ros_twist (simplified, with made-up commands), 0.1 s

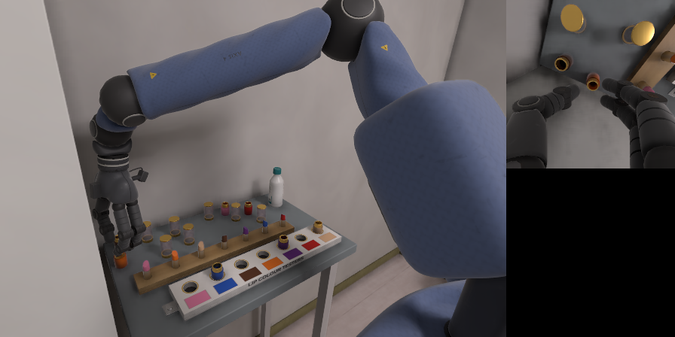R 591 320 71, -2 11 -99, -84 -54 -4, 34, tips 0 -29 177, 15 27 178, -15 28 178. Base. Camera -24 258 469, 85 -39 -37, -41 -91 2

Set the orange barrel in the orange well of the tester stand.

twist: {linear: {x: 0.000, y: 0.000, z: -0.057}, angular: {x: 0.00, y: 0.00, z: 0.00}}
gripper: {position: 0.034}
thumb: {thumb_x: 0.000, thumb_y: 0.000, thumb_z: 0.000}
index: {index_x: 0.000, index_y: 0.000, index_z: 0.000}
middle: {middle_x: 0.000, middle_y: 0.000, middle_z: 0.000}
cmd_vel: {linear: {x: 0.000, y: 0.000}, angular: {z: 0.00}}
